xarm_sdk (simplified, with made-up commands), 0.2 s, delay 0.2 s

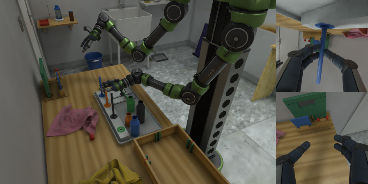R 575 -562 246, 69 -12 -71, -17 -99 0, 56, tips 0 -37 145, 12 36 147, -12 36 147. L 557 -263 92, 75 -59 -30, 61 79 -2, 3, tips 0 10 144, 12 -10 146, -12 -10 146. Base. Camera 790 755 786, -35 -74 -58, -90 43 0
right.set_servo_cartesian([575.3, -561.5, 245.7, 180.0, -44.8, -9.9])
right.set_gripper_position(380)
right.move_thumb(0.0, -37.4, 145.3)
right.move_index(11.5, 36.1, 146.9)
right.move_middle(-11.5, 36.1, 146.9)
left.set_servo_cartesian([556.7, -262.9, 92.4, -175.7, 72.7, 146.7])
left.set_gripper_position(23)
left.move_thumb(0.0, 10.4, 144.0)
left.move_index(11.5, -10.1, 146.2)
left.move_middle(-11.5, -10.1, 146.4)
base.move(0.0, 0.0, 0.0)

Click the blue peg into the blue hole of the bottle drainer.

right.set_servo_cartesian([575.9, -561.8, 245.6, 179.9, -44.7, -9.8])
right.set_gripper_position(381)
right.move_thumb(0.0, -37.0, 145.7)
right.move_index(11.5, 36.6, 147.2)
right.move_middle(-11.5, 36.6, 147.2)
left.set_servo_cartesian([557.2, -262.4, 94.8, -176.2, 72.2, 146.2])
left.set_gripper_position(0)
left.move_thumb(0.0, 2.9, 140.0)
left.move_index(11.5, -2.8, 143.4)
left.move_middle(-11.5, -3.1, 143.5)
base.move(0.1, 0.0, 0.0)
